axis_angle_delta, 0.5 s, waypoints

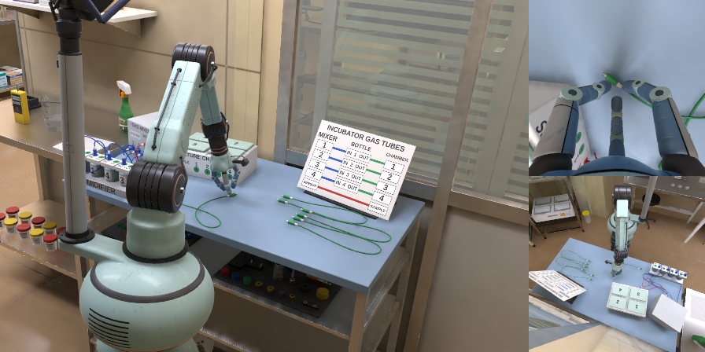R 546 85 43, 22 -13 -97, -84 47 -26, 20, tips 0 -18 147, 15 9 146, -16 9 147. Base. Camera -1013 -704 897, 84 35 -42, 41 -91 5

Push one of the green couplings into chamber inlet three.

position: 1.1 -0.5 -2.0; rotation: 0.24 -0.01 -0.97 1.5; thumb: 0.0 0.1 0.0; index: 0.0 0.0 0.0; middle: 0.0 0.0 0.0
base: 0.0 0.0 0.0
